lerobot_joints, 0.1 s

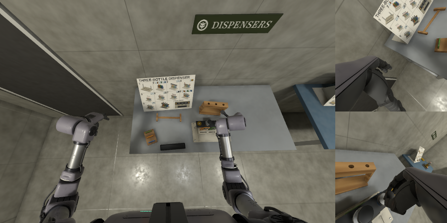R joints -4 13 108 -19 -86 62, 417 -423 196, 0 0 -100, 50 -87 0, 19, tips 15 31 123, 22 64 125, 5 65 125, -12 43 56, -28 40 51. L joints -6 35 122 29 -89 -2, 394 404 240, -22 22 -95, -92 26 28, 96, tips 15 12 123, 26 -105 124, 5 -106 125, -16 -106 122, -40 -102 103. Torso joints 729. Base. Camera 216 -2 916, 36 -1 -93, -3 -100 0
{"right_j1.pos": -3.7, "right_j2.pos": 13.2, "right_j3.pos": 107.5, "right_j4.pos": -19.3, "right_j5.pos": -86.1, "right_j6.pos": 61.6, "right_grip.pos": 20, "right_thumb_x.pos": 15.2, "right_thumb_y.pos": 30.6, "right_thumb_z.pos": 123.4, "right_index_x.pos": 22.0, "right_index_y.pos": 64.4, "right_index_z.pos": 125.3, "right_middle_x.pos": 5.0, "right_middle_y.pos": 64.8, "right_middle_z.pos": 124.7, "right_ring_x.pos": -11.8, "right_ring_y.pos": 42.9, "right_ring_z.pos": 56.0, "right_little_x.pos": -27.8, "right_little_y.pos": 40.3, "right_little_z.pos": 50.7, "left_j1.pos": -6.4, "left_j2.pos": 35.2, "left_j3.pos": 121.7, "left_j4.pos": 29.3, "left_j5.pos": -88.5, "left_j6.pos": -2.4, "left_grip.pos": 100, "left_thumb_x.pos": 15.0, "left_thumb_y.pos": 12.0, "left_thumb_z.pos": 123.1, "left_index_x.pos": 25.9, "left_index_y.pos": -105.4, "left_index_z.pos": 124.4, "left_middle_x.pos": 5.0, "left_middle_y.pos": -106.2, "left_middle_z.pos": 125.3, "left_ring_x.pos": -16.1, "left_ring_y.pos": -106.4, "left_ring_z.pos": 121.7, "left_little_x.pos": -39.7, "left_little_y.pos": -102.0, "left_little_z.pos": 103.2, "t1.pos": 728.9, "forward.pos": 0.0, "left.pos": 0.0, "turn_left.pos": 0.0}

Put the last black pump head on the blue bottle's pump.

{"right_j1.pos": -3.6, "right_j2.pos": 13.3, "right_j3.pos": 107.6, "right_j4.pos": -19.2, "right_j5.pos": -86.2, "right_j6.pos": 61.5, "right_grip.pos": 6, "right_thumb_x.pos": 15.6, "right_thumb_y.pos": 34.4, "right_thumb_z.pos": 122.5, "right_index_x.pos": 22.0, "right_index_y.pos": 62.5, "right_index_z.pos": 124.9, "right_middle_x.pos": 5.0, "right_middle_y.pos": 62.9, "right_middle_z.pos": 124.3, "right_ring_x.pos": -11.7, "right_ring_y.pos": 43.0, "right_ring_z.pos": 56.0, "right_little_x.pos": -27.5, "right_little_y.pos": 40.0, "right_little_z.pos": 51.2, "left_j1.pos": -6.5, "left_j2.pos": 35.1, "left_j3.pos": 121.6, "left_j4.pos": 29.2, "left_j5.pos": -88.5, "left_j6.pos": -2.4, "left_grip.pos": 100, "left_thumb_x.pos": 15.0, "left_thumb_y.pos": 12.0, "left_thumb_z.pos": 123.1, "left_index_x.pos": 25.9, "left_index_y.pos": -105.4, "left_index_z.pos": 124.4, "left_middle_x.pos": 5.0, "left_middle_y.pos": -106.2, "left_middle_z.pos": 125.3, "left_ring_x.pos": -16.1, "left_ring_y.pos": -106.4, "left_ring_z.pos": 121.7, "left_little_x.pos": -39.7, "left_little_y.pos": -102.0, "left_little_z.pos": 103.2, "t1.pos": 729.4, "forward.pos": 0.0, "left.pos": 0.1, "turn_left.pos": 0.0}
